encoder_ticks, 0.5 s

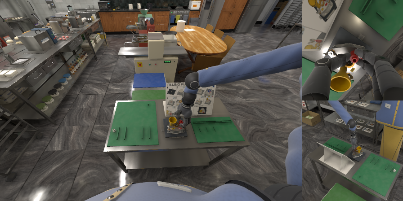R joints 102 45 -125 126 -64 -6 -43, 565 -244 107, -4 0 -100, -87 -50 3, 9, tips 0 -15 175, 15 14 176, -15 18 177. Torso joints 873. Base. Camera 134 -9 808, 68 -2 -73, -3 -100 0
3206,2555,622,3478,1322,1974,1554,9,0,-15,175,15,14,176,-15,18,177,873,0,0,2048

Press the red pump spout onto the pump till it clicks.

3190,2553,618,3467,1331,1963,1546,0,0,15,158,15,-8,167,-15,-8,167,871,0,0,2048
